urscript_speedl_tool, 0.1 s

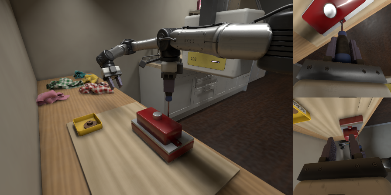R -169 252 752, 38 75 -55, 82 0 57, 34. L 80 196 546, 0 100 0, 20 0 98, 29. Base. Camera 427, -1 40 92, 100 3 0

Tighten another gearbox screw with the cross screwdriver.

speedl(in_tool([0.000, 0.000, 0.000, 0.00, 0.00, 0.00]), a=5) # right
rq_move(164) # right
speedl(in_tool([-0.001, 0.001, 0.000, 0.05, 0.05, 1.84]), a=5) # left
rq_move(254) # left
set_base([0.000, 0.000, 0.00])
